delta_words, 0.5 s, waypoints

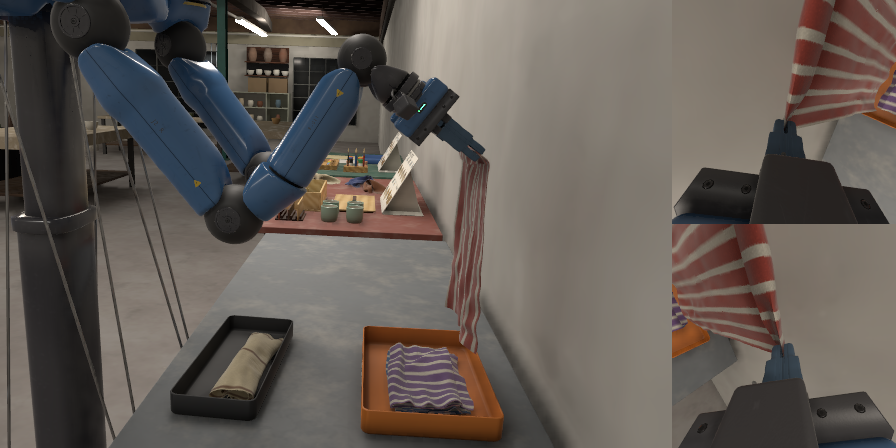R 218 81 906, 81 59 -4, 59 -81 -3, 3. L 231 80 1120, 81 59 -5, -58 81 4, 3. Base. Camera 1342, 1 22 98, 100 -4 0

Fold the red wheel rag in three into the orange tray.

R left 1 up 1 away 2 tipaway 0 open 3 L left 1 up 1 away 2 ccw 1 open 2
